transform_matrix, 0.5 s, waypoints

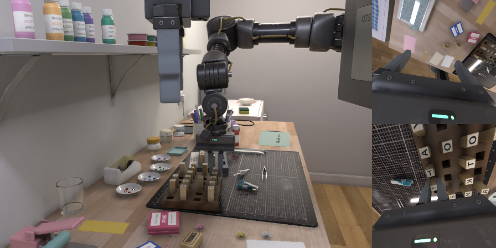R 468 -191 765, 0 0 -100, 99 -16 0, 14. L 559 298 1071, 0 0 -100, 0 -100 0, 110. Base. Camera 537 675 1106, 2 -98 -22, -100 -2 -2
right matrix: 0.163 0.987 -0.005 0.468 0.987 -0.163 0.000 -0.191 -0.001 -0.005 -1.000 0.765; gripper: 0.014
left matrix: 1.000 0.000 0.000 0.559 0.000 -1.000 -0.001 0.298 0.000 0.001 -1.000 1.071; gripper: 0.110
base: 0.000 0.000 0.000

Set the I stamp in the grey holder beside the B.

right matrix: 0.210 0.978 -0.004 0.468 0.978 -0.210 0.001 -0.191 0.000 -0.004 -1.000 0.795; gripper: 0.010
left matrix: 1.000 0.000 0.000 0.559 0.000 -1.000 0.000 0.298 0.000 0.000 -1.000 1.071
